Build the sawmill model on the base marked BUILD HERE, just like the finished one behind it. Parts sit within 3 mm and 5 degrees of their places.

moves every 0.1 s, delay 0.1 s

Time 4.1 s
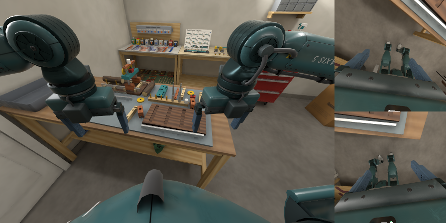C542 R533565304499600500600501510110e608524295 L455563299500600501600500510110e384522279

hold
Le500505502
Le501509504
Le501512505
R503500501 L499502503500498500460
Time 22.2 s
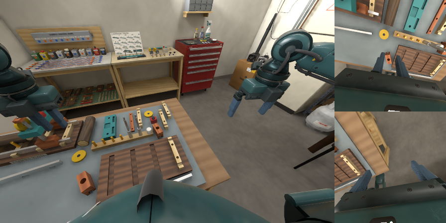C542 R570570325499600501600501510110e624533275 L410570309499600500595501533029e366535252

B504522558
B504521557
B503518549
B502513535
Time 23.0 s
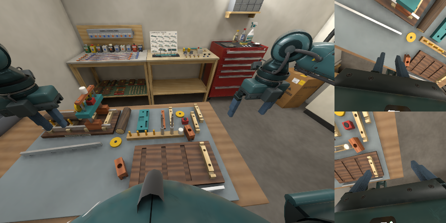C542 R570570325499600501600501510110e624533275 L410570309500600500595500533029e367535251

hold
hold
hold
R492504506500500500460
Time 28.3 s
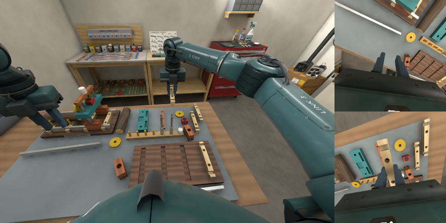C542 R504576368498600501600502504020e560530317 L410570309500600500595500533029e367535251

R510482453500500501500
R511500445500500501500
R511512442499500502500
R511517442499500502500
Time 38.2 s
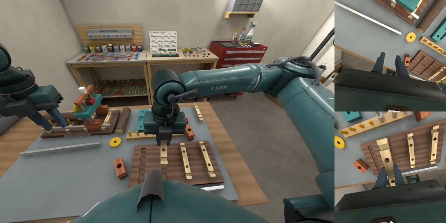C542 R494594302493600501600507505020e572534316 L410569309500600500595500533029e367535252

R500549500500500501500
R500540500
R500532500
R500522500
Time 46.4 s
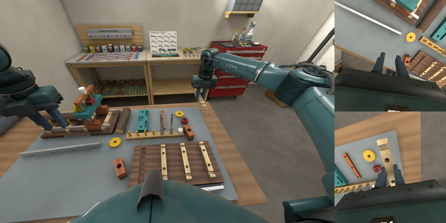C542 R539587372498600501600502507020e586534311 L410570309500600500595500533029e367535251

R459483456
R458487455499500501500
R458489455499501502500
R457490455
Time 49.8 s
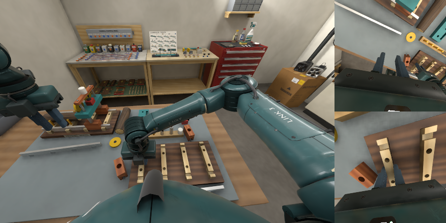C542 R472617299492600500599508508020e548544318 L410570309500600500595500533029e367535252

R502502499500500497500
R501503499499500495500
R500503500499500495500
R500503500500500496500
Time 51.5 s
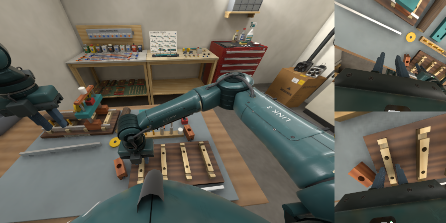C542 R474609300499600500600501508030e547538318 L410570309500600500595500533029e367535252

R542471511
R553475513499500500500
R557479514
R558479514
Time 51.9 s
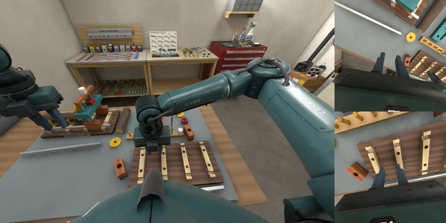C542 R492599305499600500600501508030e570531316 L410570309500600500595500533029e367535251

R558479515
R557480514
R558480515
R557480515e552494465
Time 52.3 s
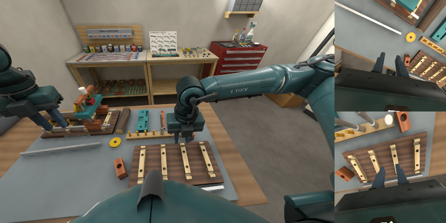C542 R517589311499600500600501508030e597528305 L410570309500600500595500533029e367535251

R557480515e548496462
R557480515e542500461
R557480515
R554481514
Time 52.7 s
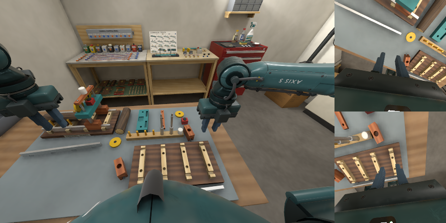C542 R543580318499600500600501508030e616528288 L410570309500600500595500533029e367535251

R549482513
R542485512
R534488509
R525491507
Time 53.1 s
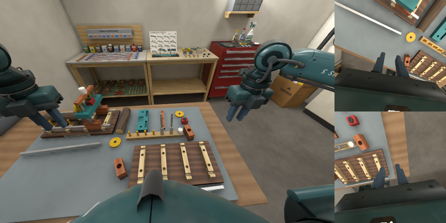C542 R563573323499600500600501508030e623530276 L410570309500600500595500533029e367535251

R516494505500500500500
R509497503
R504499501
hold
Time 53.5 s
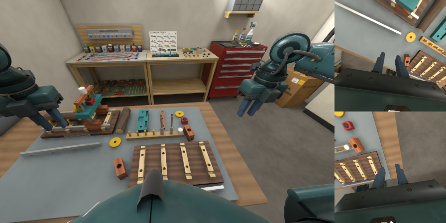C542 R570571325499600500600501508030e625531274 L410570309500600500595500533029e367535251

hold
hold
B499498500
B496493500
B492486499
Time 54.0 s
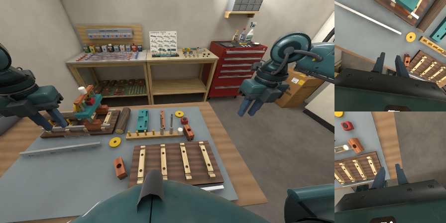C542 R570570325499600500600501508030e625531274 L410570309500600500595500533029e367535251

B489479499
B486473499
B484469499
B483468499
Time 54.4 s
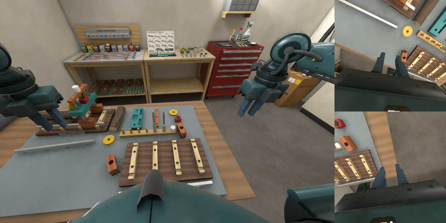C542 R570571325499600500600501508030e625531274 L410570309500600500595500533029e367535251

B484468499
B485470499
B487475499
B489481500
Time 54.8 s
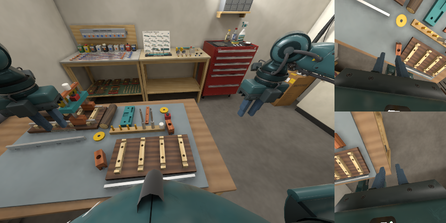C542 R570571325499600500600501508030e623531275 L410570309499600500595500533029e365535252

B493488500
B497495500
hold
hold
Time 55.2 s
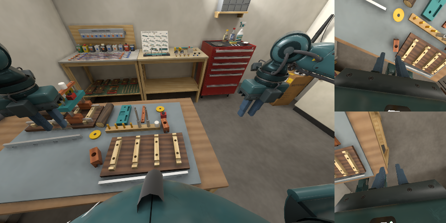C542 R570571325499600500600501508030e625531274 L410570309500600500595500533029e367535251

hold
hold
hold
L500500501
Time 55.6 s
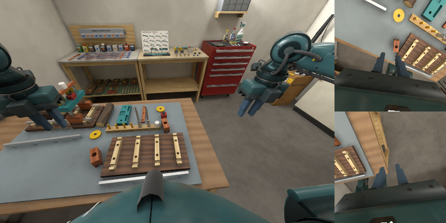C542 R570571325499600500600501508030e625531274 L410570309500600500595500533029e367535251

L502500503502500500500
L505500507504501499500
L508500510505502499500
L510499514507503499500
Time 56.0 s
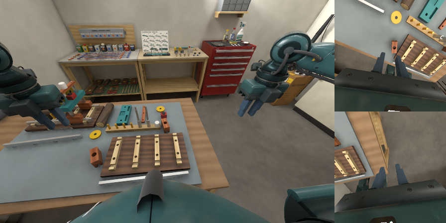C542 R570571325499600500600501508030e625531274 L412570312501600505595498531029e367535253

L514499518510503498500
L517498521512504497500e502498505
L520496523513505497500e501495504
L523493525515506497500e503494507
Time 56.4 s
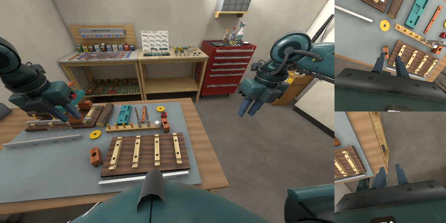C542 R570570325499600500600501508030e625531274 L419569321505598522596490524029e368534255

L528490528517507496500e503498509
L532488528519509495500e504498509
L536485528520510494500e504497509
L540480527521512494500e505496511
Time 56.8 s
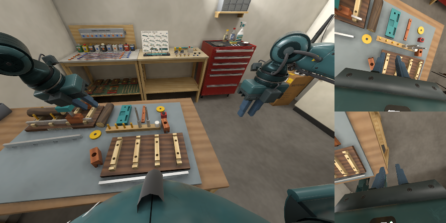C542 R570570325499600500600501508030e625531274 L436562335518585549597477504029e370533259

L545475524522514493500e505496511
L550472519524516492500e506494510
L555469513524518492500e506494511
L560464505525520491500e508494513
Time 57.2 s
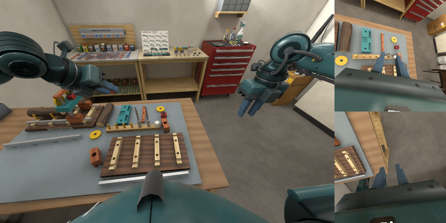C542 R570570325499600500600501508030e625531274 L455551342538565566592471475029e373530265

L562462496525522490500e508493512
L564461486525525490500e508493512
L565461473524527490500e508492512
L564462461524530490500e509492512
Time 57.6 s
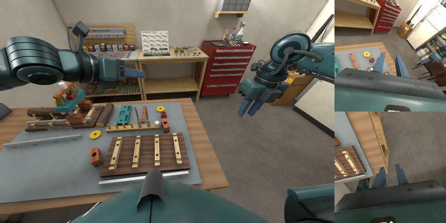C542 R570571325499600500600501508030e625531274 L487532334574528562567478429029e376527270

L560465449523532490500e510494513
L554469436522533490500e510492512
L547474425521535490500e511490512
L537480417521537491500e512491512
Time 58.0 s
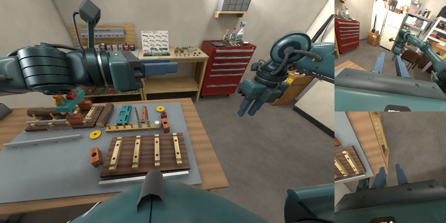C542 R570571325499600500600501508030e625531274 L509520304598501521521500402029e381523276

L526484412524539492500e512492512
L513485416531538491500e513492512
L502489427540534491500e512494511
L495492449547526489500e510496509
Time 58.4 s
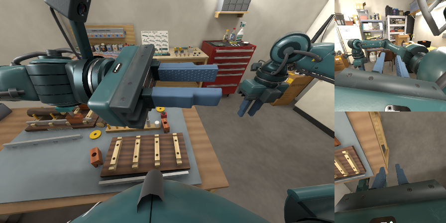C542 R570571325499600500600501508030e625531274 L514515273596493471477542412029e386520281

L492497468550520488500e508499508
L491504480549517489500e507501508
L490512485547517491500e508501508
L488520487545518494500e508500507
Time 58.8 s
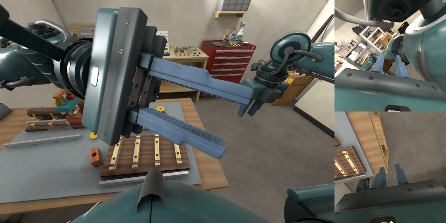C542 R570571325499600500600501508030e625531274 L510517262583510445471592473029e390520284

L487527490543520497500e509499508
L485533496541521500500e510499509
L483536503539520503500e510498508
L482536510537518506500e510497507
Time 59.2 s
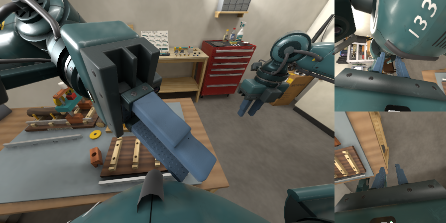C542 R570571325499600500600501508030e625531274 L503530260565547440474588540029e394520288

L481534516534517508500e510498507
L480531521531516510500e510497506
L479528524529515512500e511495506
L479524525526513514500e511494506
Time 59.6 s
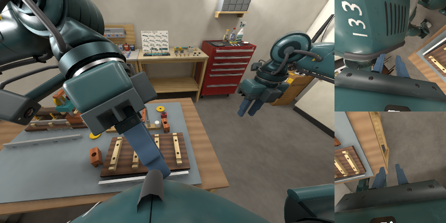C542 R570570325499600500600501508030e625531274 L495544269543580458479554582029e398518290

L479520524523511515500e511495506
L479515522520509514500e510497505
L480511520517507513500e508496503
L482508518514506513500e508495503
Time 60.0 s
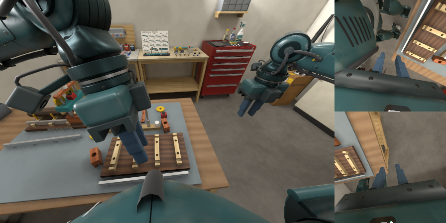C542 R570571325499600500600501508030e625531274 L486551279520596481484522596029e402517292

L485505516512505512500e509496504
L488503513510503509500e506498503
L490501511508502507500e504499502
L491501508506502506500e504498501
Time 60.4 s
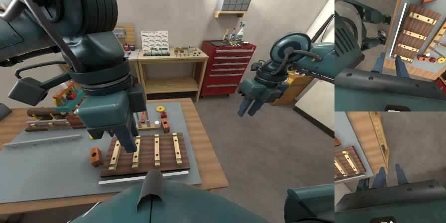C542 R570571325499600500600501508030e625531274 L479552286503600497488503599029e405516294

L494500506504502505500e503498501
L497500503502501503500
L499500502501500501500
hold
